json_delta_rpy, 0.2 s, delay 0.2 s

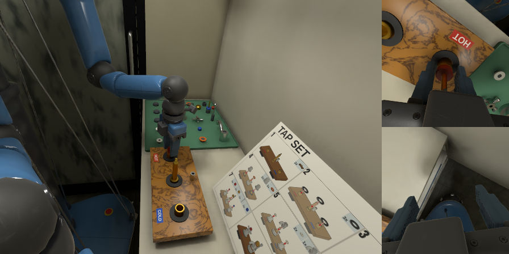R 344 -463 132, 18 -16 -97, -68 -73 0, 94. L 425 -6 78, 0 0 -100, -54 84 0, 34. Base. Camera 433 -507 511, 8 83 -56, 99 -2 11

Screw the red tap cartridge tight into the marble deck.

{"left": {"position": {"x": 0.2, "y": -0.1, "z": 0.9}, "rotation": {"roll": 0.0, "pitch": 0.0, "yaw": 22.0}}}
